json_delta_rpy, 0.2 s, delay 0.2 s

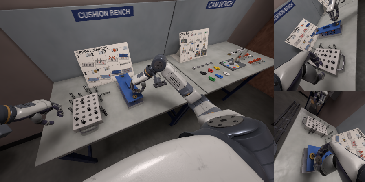R 469 -198 141, 0 -1 -100, 42 91 -1, 25, tips 15 26 124, 23 66 125, 6 66 126, -10 43 56, -22 42 51. L 434 232 193, -1 0 -100, -70 71 1, 25, tips 15 -27 124, 24 -67 125, 6 -67 126, -10 -40 66, -21 -39 59. Base. Camera 121 -32 588, 59 -27 -76, -41 -91 0

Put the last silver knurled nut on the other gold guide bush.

{"right": {"position": {"x": 0.5, "y": 1.8, "z": -0.8}, "rotation": {"roll": 0.0, "pitch": 0.0, "yaw": 0.2}, "grip": 0.11}, "left": {"grip": 0.27}}
